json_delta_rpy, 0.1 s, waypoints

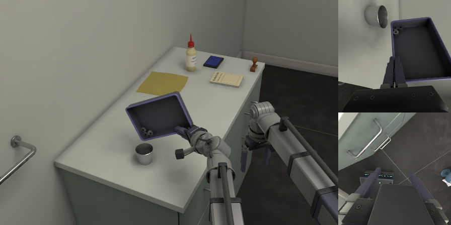R 673 -225 801, 0 0 -100, 0 -100 0, 80. L 783 22 953, 92 16 -36, 31 28 91, 2. Camera -121 329 1737, 77 -23 -59, -32 -95 -4

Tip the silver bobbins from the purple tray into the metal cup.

{"right": {"position": {"x": 0.4, "y": 0.5, "z": -6.8}}, "left": {"position": {"x": -0.2, "y": -0.4, "z": -5.3}, "rotation": {"roll": 0.6, "pitch": -0.3, "yaw": -0.1}, "grip": 0.00}}
